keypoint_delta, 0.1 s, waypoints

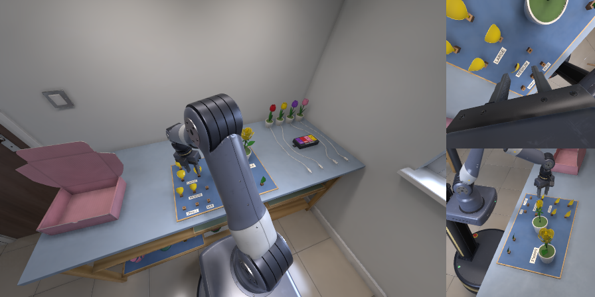R -146 595 444, 17 98 -9, 93 -18 -30, 45. Base. Camera 751, 0 70 71, 100 0 0

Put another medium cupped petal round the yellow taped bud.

R502548478472496477480512531 B500500500
